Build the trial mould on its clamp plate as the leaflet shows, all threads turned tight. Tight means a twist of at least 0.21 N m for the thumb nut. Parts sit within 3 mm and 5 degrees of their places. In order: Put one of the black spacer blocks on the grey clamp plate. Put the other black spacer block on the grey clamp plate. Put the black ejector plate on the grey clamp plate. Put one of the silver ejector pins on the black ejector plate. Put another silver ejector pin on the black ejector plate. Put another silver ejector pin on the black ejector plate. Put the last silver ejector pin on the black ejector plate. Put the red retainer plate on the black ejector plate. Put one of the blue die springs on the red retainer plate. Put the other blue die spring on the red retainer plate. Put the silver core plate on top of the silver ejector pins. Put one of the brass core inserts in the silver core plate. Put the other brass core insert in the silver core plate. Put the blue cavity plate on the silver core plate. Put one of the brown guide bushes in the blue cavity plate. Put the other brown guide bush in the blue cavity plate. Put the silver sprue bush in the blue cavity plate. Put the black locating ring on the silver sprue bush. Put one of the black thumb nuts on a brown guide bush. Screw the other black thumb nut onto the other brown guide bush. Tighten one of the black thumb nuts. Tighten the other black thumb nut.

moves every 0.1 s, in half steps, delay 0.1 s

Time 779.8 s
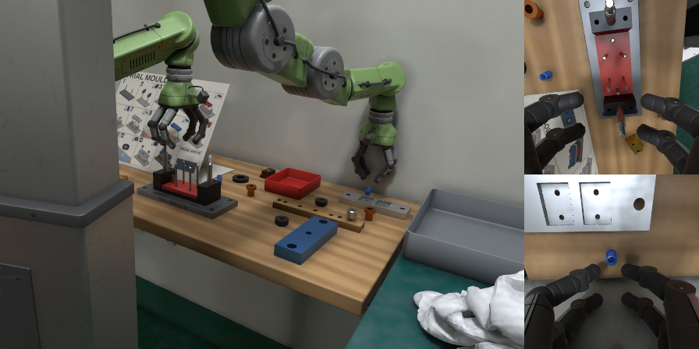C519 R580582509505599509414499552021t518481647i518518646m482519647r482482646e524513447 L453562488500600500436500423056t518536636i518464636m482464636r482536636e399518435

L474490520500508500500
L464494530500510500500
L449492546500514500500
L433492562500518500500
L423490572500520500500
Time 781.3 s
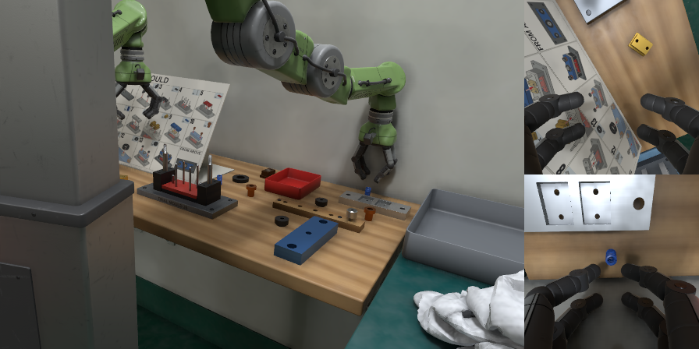C519 R580582509505599509414499552021t518481647i518518646m482519647r482482646e524512447 L415556525500600499412500452056t518536636i518464636m482464636r482536636e395514453

hold
hold
Lt500502501i500498501m500498501r500502501
Lt500510507i500489507m500490507r500511507
Lt500522510i500476511m500476511r500524511
Lt500531509i500472510m500472510r500528510
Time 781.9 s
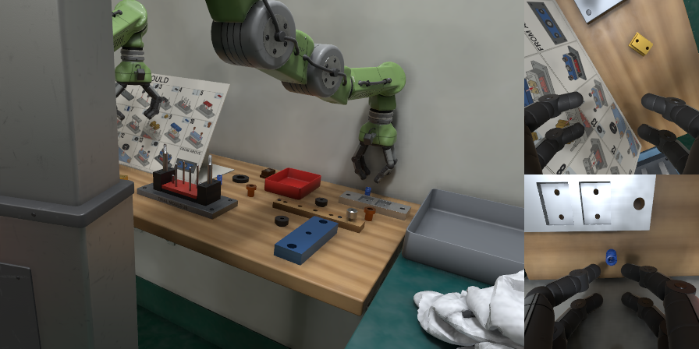C519 R580582509505599509414499552021t518481647i518518646m482519647r482482646e524512447 L415556525500600500412500452061t518539638i518462638m482461638r482539638e395514453

Lt500528504i500476505m500476505r500524505
Li500483500m500483500r500517500
Lr500509499
hold
Lm500499500
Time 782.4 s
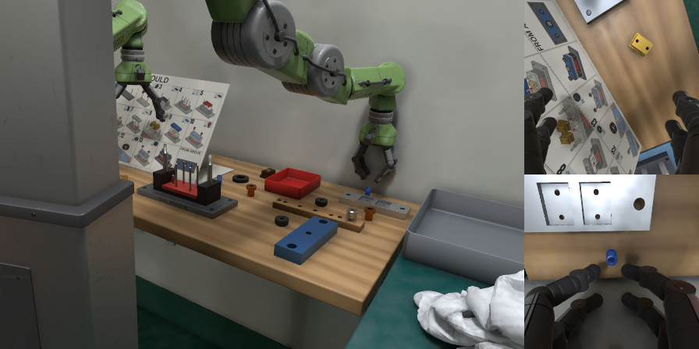C519 R580582509505599509414499552021t518481647i518518646m482519647r482482646e524512447 L415556525500600500412500452126t518574647i518427647m482427646r482573647e395514453

R498500499 Lt500497500i500502500m500503500r500498500
R498512499 Lt500489500i500508500m500509500r500492500
R497530498500500497500 Lt500488500i500512500m500513500r500488500
R497540498 Lt500490500i500512500m500512500r500488500
R497538500 Lt500493500i500511500m500512500r500489500
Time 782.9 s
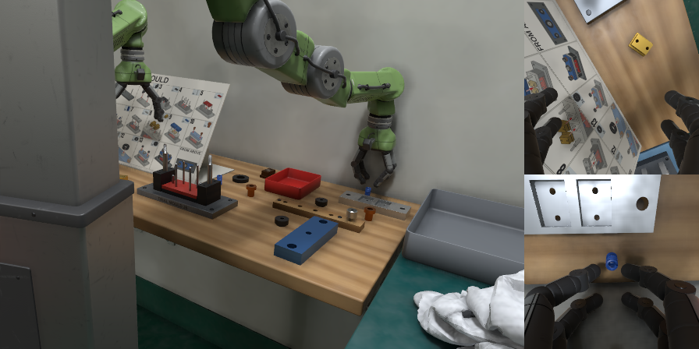C519 R580586509506599509414500551021t518481647i518518646m482519647r482482646e524513447 L415556525500600500412500452111t518563647i518436647m482436647r482564647e395514453

R497522500 Lt500494500i500512500m500512500r500488500
R497508498 Lt500495500i500512500m500512500r500488500
Lt500495500i500512500m500512500r500488500
Lt500494500i500512500m500512500r500488500
Lt500492500i500512500m500512500r500488500
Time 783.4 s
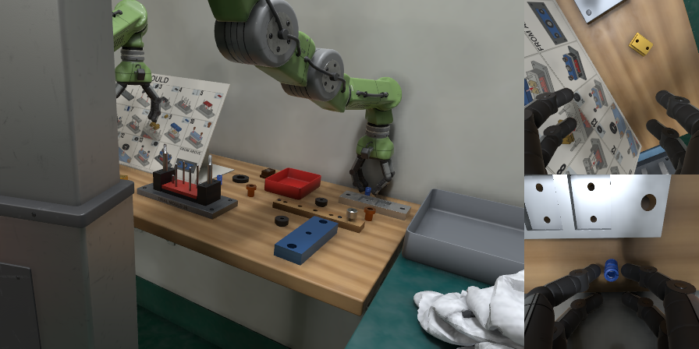C519 R580591509506599509414500552021t518481647i518518646m482519647r482482646e524514448 L415556525500600500412500452086t518554647i518453647m482454647r482548647e395514453

Lt500491500i500512500m500512500r500488500
Lt500491500i500512500m500512500r500488500
Lt500491500i500512500m500512500r500488500
Lt500491500i500512500m500512500r500488500
Lt500489500i500512500m500511500r500488500
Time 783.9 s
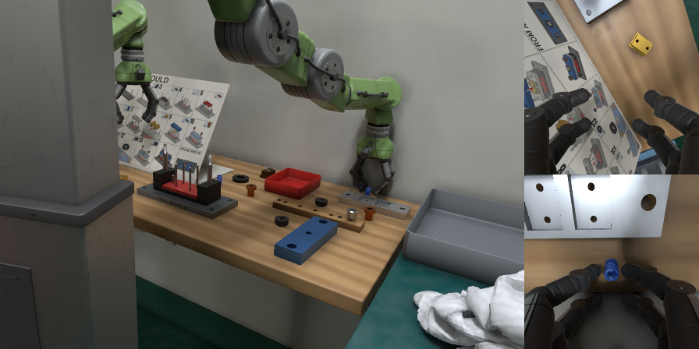C519 R580591509506599509414501552021t518481647i518518646m482519647r482482646e524514448 L415556525500600500412500452055t518541647i518470647m482471647r482530647e395514453

Lt500488500i500505500m500505500r500495500
Lt500488500i500505500m500504500r500495500
Lt500487500
Lt500495498i500510497m500509497r500490497
Lt500487495i500521492m500521492r500478492
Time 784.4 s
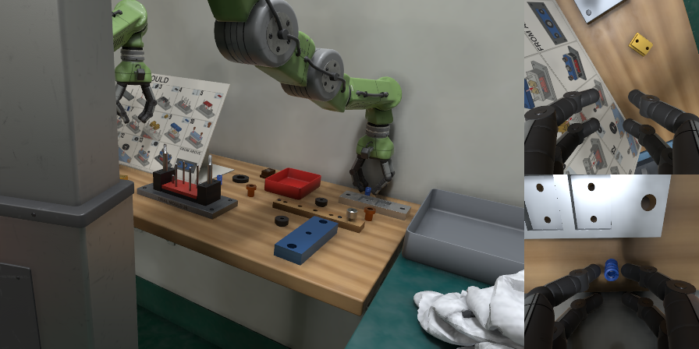C519 R580591509506599509414501552021t518481647i518518646m482519647r482482646e524514448 L415556525500600500412500452028t518523647i518479647m482479647r482521647e395514453

Rt500503500i500498500m500497500r500502500 Lt500496499i500503499m500503499r500496499
Rt500505500i500496500m500494500r500504500 Lt500499501i500493502m500494502r500506502
Rt500505500
Rt500505500i500496500m500494500r500504500 Lr500508502
Rt500505500i500496500m500494500r500504500 Lm500497501
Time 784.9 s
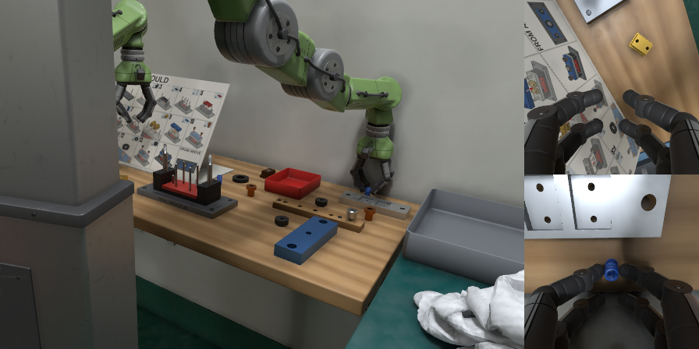C519 R580591509506599509414501552014t518486647i518515646m482514647r482485646e524514448 L415556525500600500412500452022t518519646i518482646m482482646r482518646e395514453

Rt500500499i500501500m500494500r500504500
Rt500499500m500494500r500504501
Rm500494499r500504500
Rr500505500
Rr500506500
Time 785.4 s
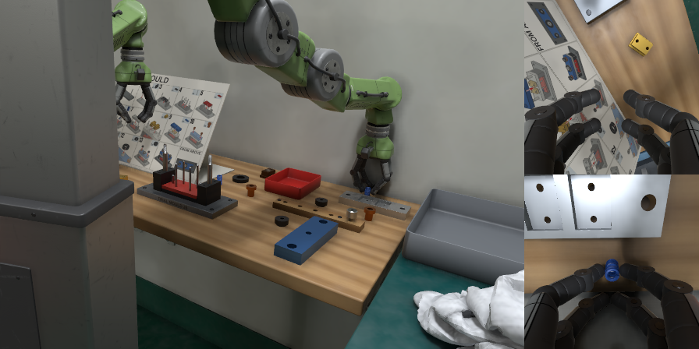C519 R580591509506599509414501552015t518486647i518516647m482506647r482490647e524514448 L415556525500600500412500452024t518520646i518480646m482480646r482520646e395514453

Rt500503499i500497499m500497499r500503499
Rt500508497i500491497m500491496r500509496
Rt500506500i500495500m500498500r500504499
Rt500503499i500496499m500495498r500506498
Rt500506497i500490496m500490495r500512495
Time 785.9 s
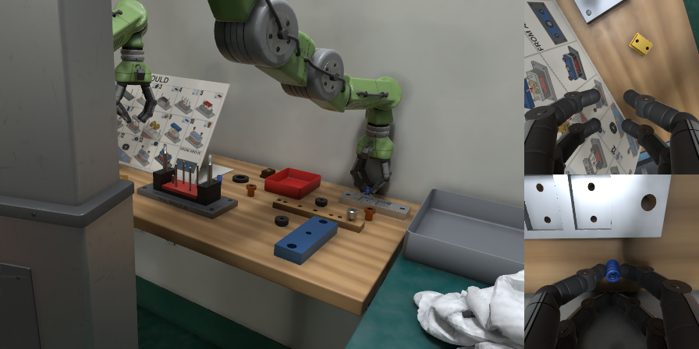C519 R580591509506599509414501552011t518488647i518515647m482505647r482492647e524514448 L415556525500600500412500452024t518520646i518480646m482480646r482520646e395514453

Rt500510494i500483492m500483491r500518491
Rt500511495m500483491
R498496499m500483491r500518491
R497490498i500485494
R495474496
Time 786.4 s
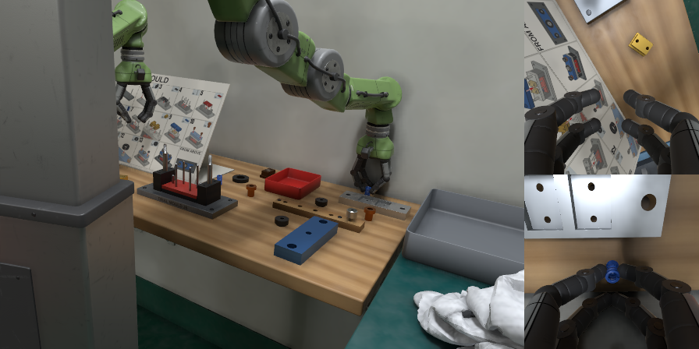C519 R580590509506599509414500552009t518489646i518514646m482505646r482494647e524514448 L415556525500600500412500452024t518520646i518480646m482480646r482520646e395514453

R490458497
R465450493500502500500
R437452486500506500500
R411464481500518500500
R398474478500532500500
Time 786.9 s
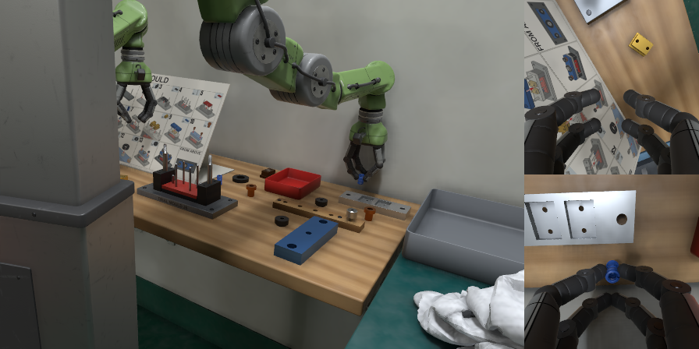C519 R572580507507599510416501554009t518489646i518514646m482505646r482494647e518516444 L415556525500600500412500452024t518520646i518480646m482480646r482520646e395514453

R390482478499540502500
R390482478499542502500
R390484478499540502500
R390484478499540502500
R390484478499540502500
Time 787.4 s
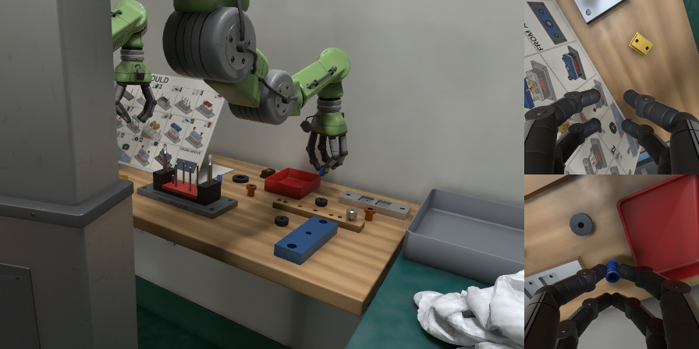C519 R545575502510599507439501579009t518489646i518514646m482505646r482494647e501524433 L415556525500600500412500452024t518520646i518480646m482480646r482520646e395514453

R390484478499542502500
R390486478499542502500
R392484476499542502500
R392484476499540502500
R392484479499540502500
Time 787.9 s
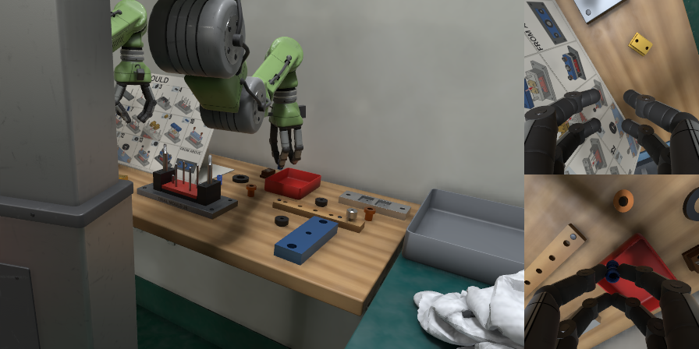C519 R517571497512599503471501596009t518489646i518514646m482505646r482494647e489527424 L415556525500600500412500452024t518520646i518480646m482480646r482520646e395514453

R392486479499542502500
R390484478499542502500
R392484476500540503500
R392484476500540503500
R392484479499542502500
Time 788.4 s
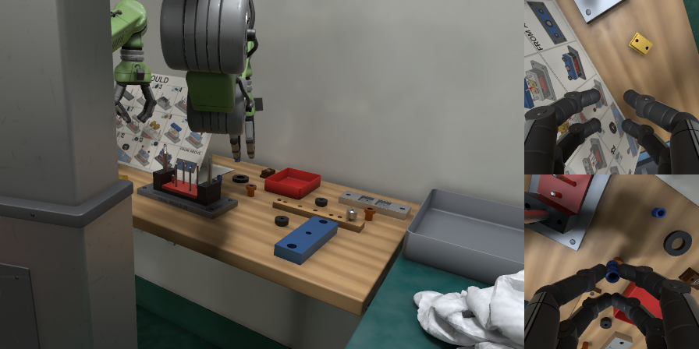C519 R490567491512599499506500600009t518489646i518514646m482505646r482494647e483527418 L415556525500600500412500452024t518520646i518480646m482480646r482520646e395514453

R392484479499542502500
R395486479499540502500
R400486478499538502500
R420488483499532502500
R440492486499522502500
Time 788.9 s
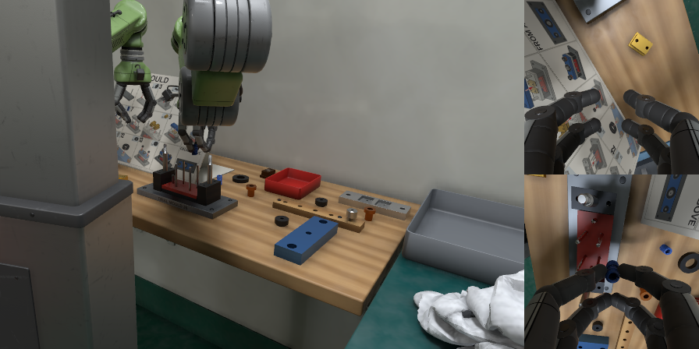C519 R464563486511599495540500592009t518489646i518514646m482505646r482494647e479524419 L415556525500600500412500452024t518520646i518480646m482480646r482520646e395514453

R459498488500516503500
R469504491502512501500
R475524493500508500500
R479544494499506502500
R488556496
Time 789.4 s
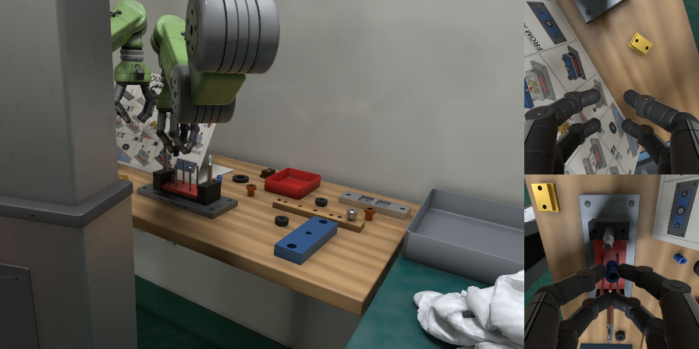C519 R454566484510599493550501586009t518489646i518514646m482505646r482494647e476524419 L415556525500600500412500452024t518520646i518480646m482480646r482520646e395514453

R497552498
R500534497
hold
hold
hold
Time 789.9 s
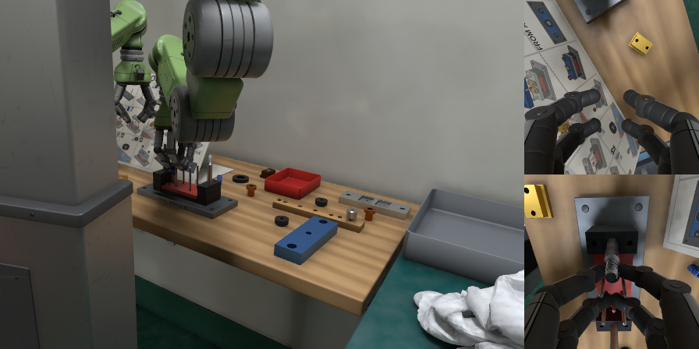C519 R453575484509599493551501586009t518489646i518514646m482505646r482494647e476532419 L415556525500600500412500452024t518520646i518480646m482480646r482520646e395514453

hold
hold
R503500500
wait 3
R508500509
R515500520
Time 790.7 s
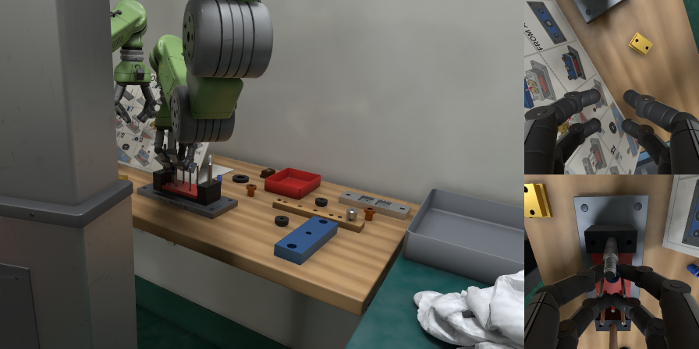C519 R453575484509599493551501586009t518489646i518514646m482505646r482494647e476532419 L415556525500600500412500452024t518520646i518480646m482480646r482520646e395514453

R512500517
hold
R500498500
hold
R498498496501500498500
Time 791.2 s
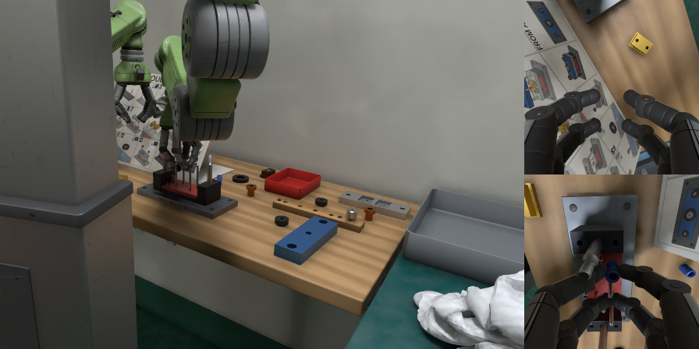C519 R455575487509599493551502586009t518489646i518514646m482505646r482494647e476532421 L415556525500600500412500452024t518520646i518480646m482480646r482520646e395514453

R491500485503500500500
R486502476503500500500
R489506479
R495510491
R498514496
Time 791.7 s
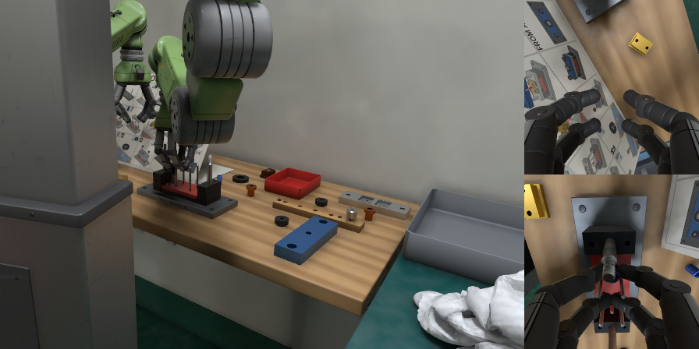C519 R453576484509599494551500586009t518489646i518514646m482505646r482494647e476533419 L415556525500600500412500452024t518520646i518480646m482480646r482520646e395514453

R498512499
R501514498
R501516498
R500518497
R500518497
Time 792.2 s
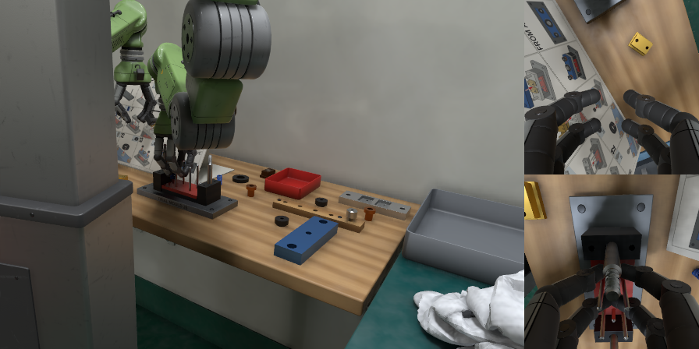C519 R453580484509599494551500586009t518489646i518514646m482505646r482494647e477535418 L415556525500600500412500452024t518520646i518480646m482480646r482520646e395514453

hold
R501504498
hold
hold
Rt500508497i500488496m500487494r500513494
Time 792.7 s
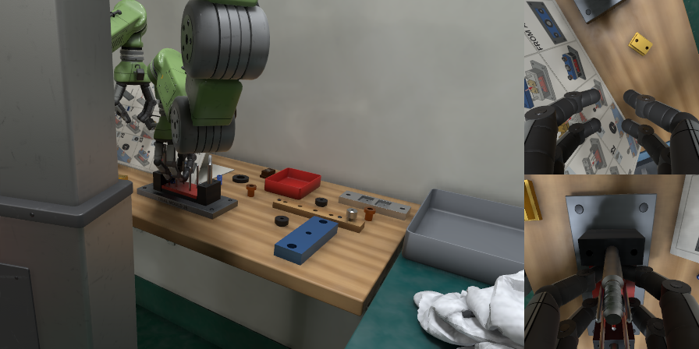C519 R453582484509599494551500586009t518489646i518514646m482505646r482494647e477536418 L415556525500600500412500452024t518520646i518480646m482480646r482520646e395514453

Rt500503499i500496499m500495498r500505498
Rt500499500i500501500m500501500r500499500
Rt500499500i500501500m500501500r500499500
Rt500498500i500502500m500502500r500498500
R501496498t500498500i500502500m500502500r500498500
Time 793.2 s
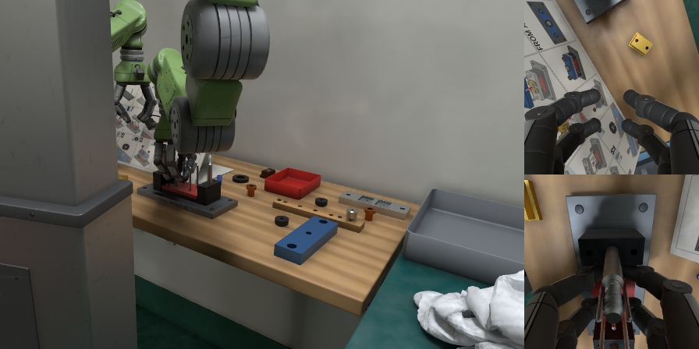C519 R453582484509599494551500586012t518487647i518516646m482506647r482492647e477536418 L415556525500600500412500452024t518520646i518480646m482480646r482520646e395514453

R501476498t500494500i500506500m500507500r500493500
R501452498t500489500i500511500m500516500r500485500
R504438501501494498500t500485500i500516500m500521500r500481500
R510438503500488500500t500482500i500519500m500522500r500479500
R516454505500484500500t500482500i500520500m500521500r500480500
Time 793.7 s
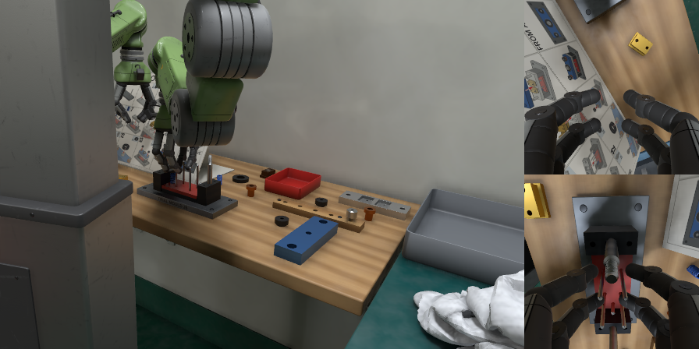C519 R453575484510599495550500587033t518476647i518525646m482519647r482480647e476532419 L415556525500600500412500452024t518520646i518480646m482480646r482520646e395514453

R521472506500482500500t500485500i500516500m500517499r500483499
R531482509500476500500t500492500i500509500
R539480512500468500500i500502500m500506500
R539480512502468501500i500498500
R534482509502472501500r500499500
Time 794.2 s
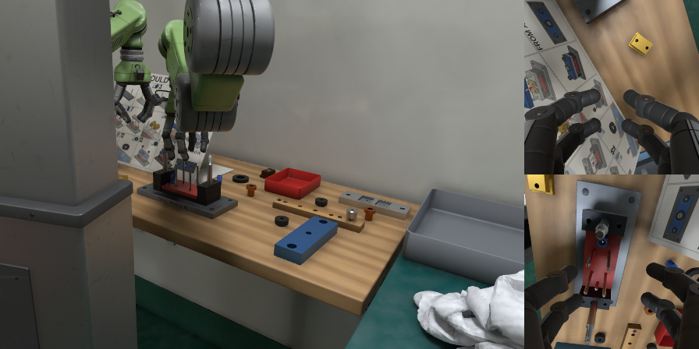C519 R460566487510599497532500595072t518457647i518545647m482542646r482458646e478527419 L415556525500600500412500452024t518520646i518480646m482480646r482520646e395514453

R535486510500472500500
R540486511500468500500
R546490513500464500500
R550494514502462501500 L504498498
R545498510500468500500 L521496493
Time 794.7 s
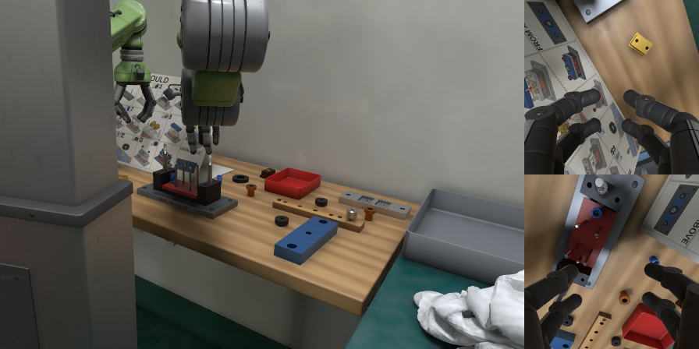C519 R470563490509600500504500600070t518457647i518543647m482543647r482457646e480524418 L415556525500600500412500452024t518520646i518480646m482480646r482520646e395514453

R538500507500474500500 L541494486
R538504507500472500500 L567492479
R542506508502468501500 L587490474
R549506508502464501500 L598488472
R555506508500462500500 L602486471
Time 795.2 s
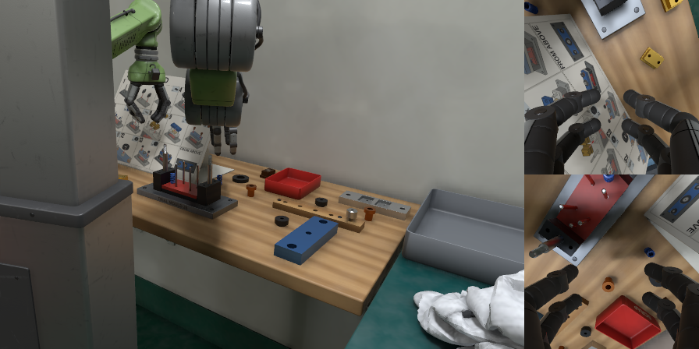C519 R481564493508600502476500597070t518457647i518543647m482543647r482457646e482524418 L428555521500600500412500452024t518520646i518480646m482480646r482520646e399512453

R556508506499460502500 L605486470
R555508508499460502500 L602488471
R556508506500460500500 L598488472
R556508506500458500500 L592490473e545490510
R556508503500458500500 L573492478
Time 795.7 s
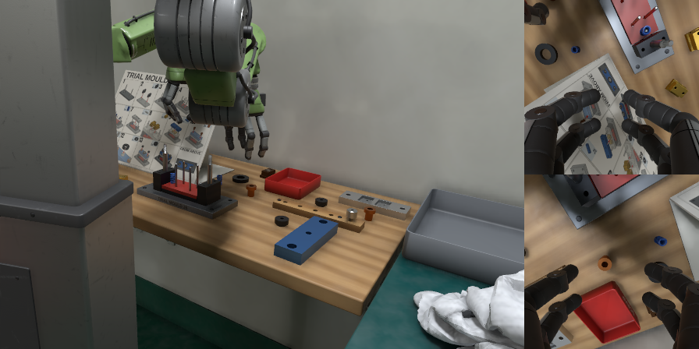C519 R495566495505600504444500583070t518457647i518543647m482543647r482457646e484524419 L454552514499600500412499452024t518520646i518480646m482480646r482520646e410507454

R555506505500460500500 L552496482
R555506505500460500500 L534500489
R554508502500458500500 L522506492
R556508500500458500500 L515512494
R554508499498460499500 L512518494
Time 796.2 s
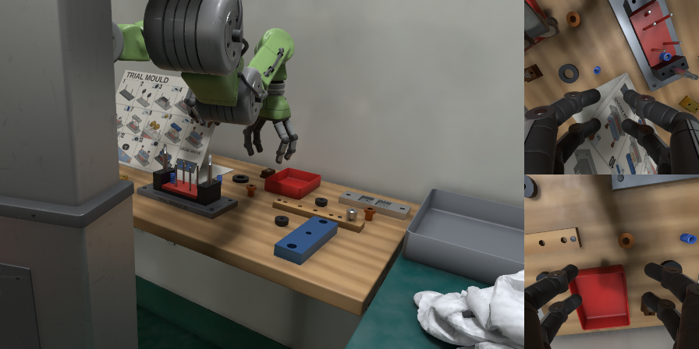C519 R510568497502600505418499557070t518457647i518543647m482543647r482457646e488523421 L468552511499600500412499452024t518520646i518480646m482480646r482520646e416506455

R556506500498460499500 L518534494
R555508498498458499500 L521548493
R556508496500458500500 L519550492
R555508495500460500500 L515540494
R555506495498460499500 L512536494
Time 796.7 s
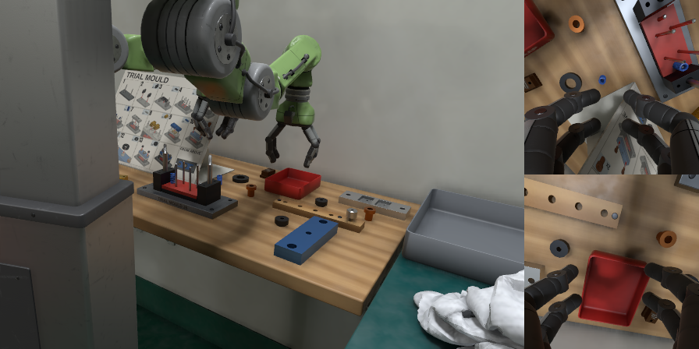C519 R525571497500600504403499523070t518457647i518543647m482543647r482457646e493521425 L473561509500600500412499452024t518520646i518480646m482480646r482520646e419509455

R553506494498460499500 L512538494
R553506494498458499500 L516554492
R555508492498458499500 L519570492
R555508492500460497500 L516572492
R556506490501460498500 L509558495
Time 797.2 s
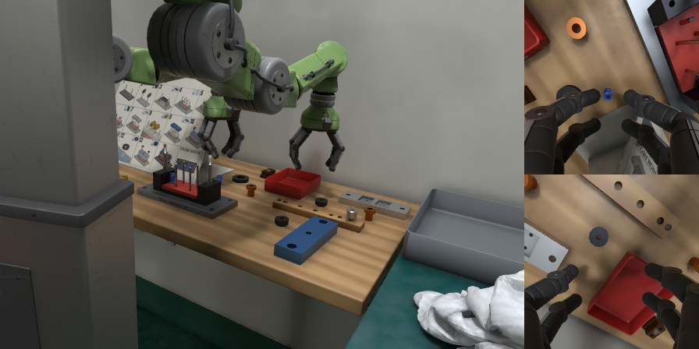C519 R539573495499600502401499487070t518457647i518543647m482543647r482457646e499518429 L477574508499600499412499452024t518520646i518480646m482480646r482520646e421514455

R554506489500458500500 L502532497
R553506488498458499500 L497510498
R552506485500460497500
R552506485500460497500
R554506484500460497500
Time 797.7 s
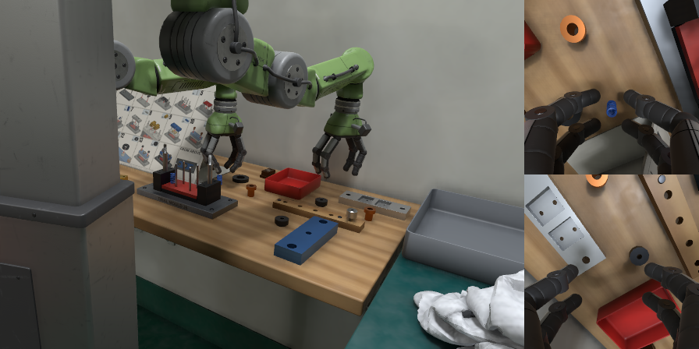C519 R554575493498600501412499452070t518457647i518543647m482543647r482457646e506516432 L479582508500600500412500452024t518520646i518480646m482480646r482520646e422516455

R554506484500458497500
R554506484500458497500 L498500499502500501500
R552510482498460499500
R551512484500464497500
R549516483500468497500
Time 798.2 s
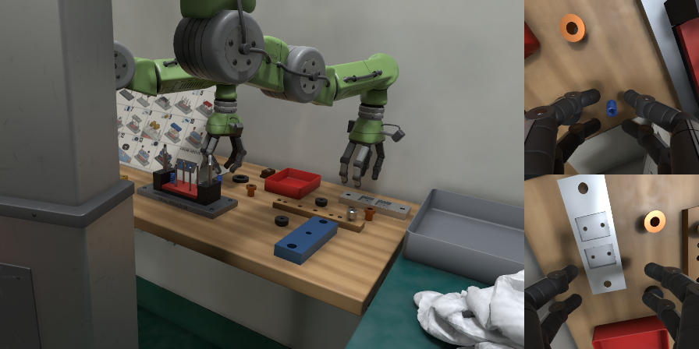C519 R568578489499600500435499424070t518457647i518543647m482543647r482457646e514513435 L479583508499600501412500452024t518520646i518480646m482480646r482520646e422517455

R544528486500480497500
R533536490
R518524494
R504508495
R497498498
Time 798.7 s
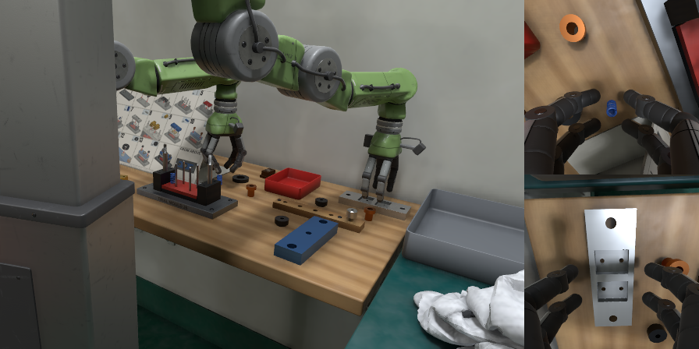C519 R579585486499600499448499415070t518457647i518543647m482543647r482457646e521513436 L479583508499600501412500452024t518520646i518480646m482480646r482520646e422517455

hold
hold
hold
L498498499
R496498499
hold
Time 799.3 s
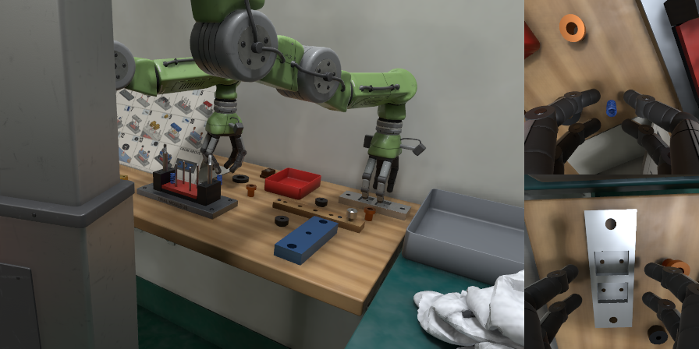C519 R579585486500600500448500415070t518457647i518543647m482543647r482457646e520513436 L479583508499600500412500452024t518520646i518480646m482480646r482520646e422517455

hold
hold
L497516498
L497534498
L497542498
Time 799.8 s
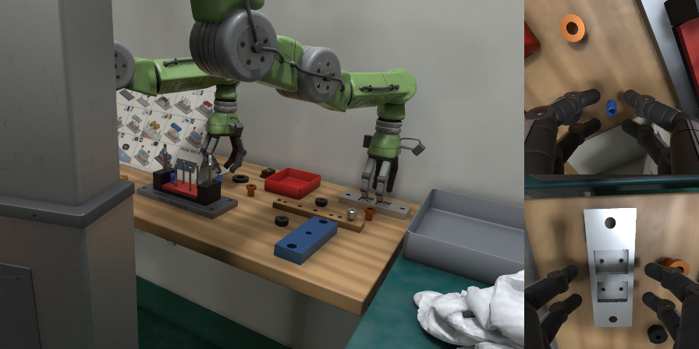C519 R578585486500600500447500415070t518457647i518543647m482543647r482457646e520513436 L478583508499600501412500452024t518520646i518480646m482480646r482520646e422517455

L498536499
L498522499
hold
hold
hold
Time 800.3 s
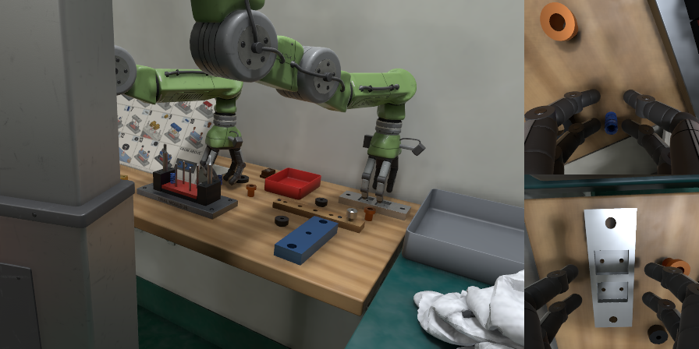C519 R578585486500600500447500415070t518457647i518543647m482543647r482457646e520513436 L478591508499600500412499452024t518520646i518480646m482480646r482520646e422519455

hold
hold
hold
L497500500
hold
L496498499
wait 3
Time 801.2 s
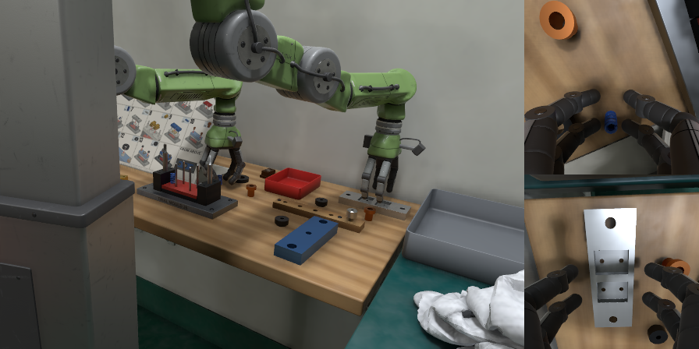C519 R578585486500600500447500415070t518457647i518543647m482543647r482457646e520513436 L478591508499600500412500452024t518520646i518480646m482480646r482520646e422519455

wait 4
Lt500496500i500504500m500504500r500496500
hold
Lt500496500m500505500r500496500
Lt500496500i500504500m500505500r500496500
Lt500496500i500504500m500505500r500496500
Lt500496500i500504500m500505500r500496500
Lt500496500i500504500m500499500r500501500
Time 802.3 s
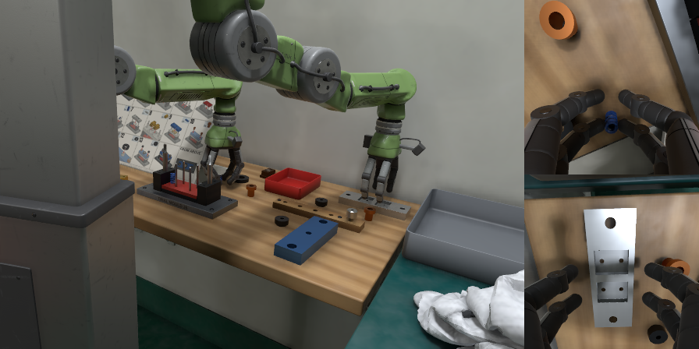C519 R578585486500600500447500415070t518457647i518543647m482543647r482457646e520513436 L478591508499600500412500452012t518514646i518485646m482486647r482515646e422519455

Lt500496501i500504501m500499500r500501500
Lt500496500i500504500
Lt500495500i500505500
Lt500495500i500506500
Li500505500
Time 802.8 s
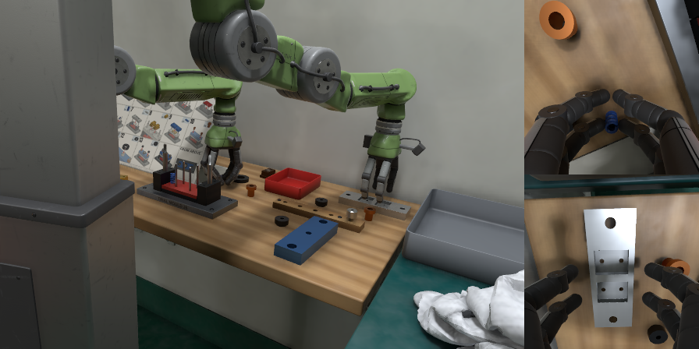C519 R578585486500600500447500415070t518457647i518543647m482543647r482457646e520513436 L478591508499600500412500452001t518507647i518491647m482486647r482515647e422519455

Lt500497498i500505498m500507498r500494498
Lt500496498i500506497m500508498r500492498
Li500506497m500508498
L497496498
L497490498
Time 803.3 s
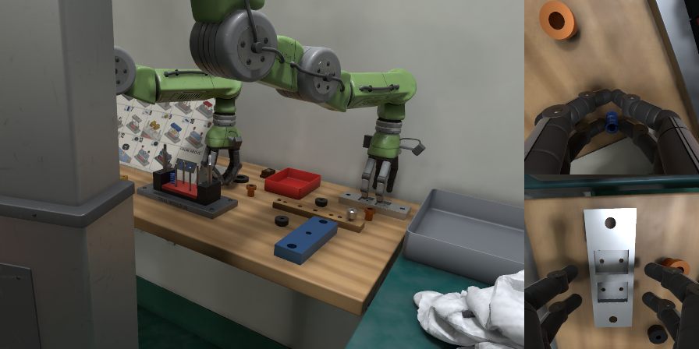C519 R578585486500600500447500415070t518457647i518543647m482543647r482457646e520513436 L478591508499600500412500452000t518506647i518493647m482487647r482514647e422519455

L500482497
L502480497
L508484493i500505498
L506478489
L500462484t500497498
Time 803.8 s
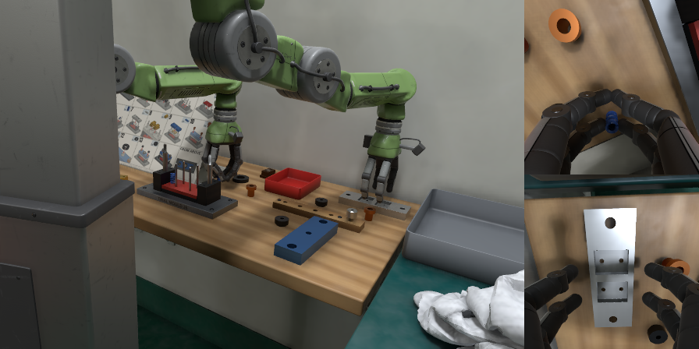C519 R578585486500600500447500415070t518457647i518543647m482543647r482457646e520513436 L479588507499600501412500452000t518506647i518493647m482487647r482514647e422518455

L491456483498504499500
R497496498 L489464481498510499500
L488474483500520500500i500504498
L491480485500532500500
L493484487500540500500
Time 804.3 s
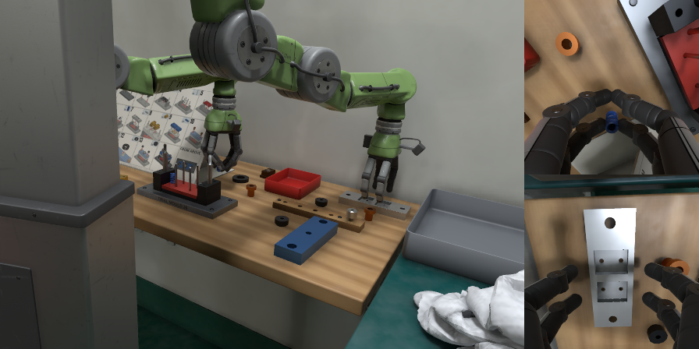C519 R578585486500600500447500415070t518457647i518543647m482543647r482457646e520513436 L478580503500600500409500458000t518506646i518493647m482487647r482514647e420517452

L493486487499542502500
L491486485499540502500
L491486485500540500500
L490486484500540500500t500498499
L491486485500542500500
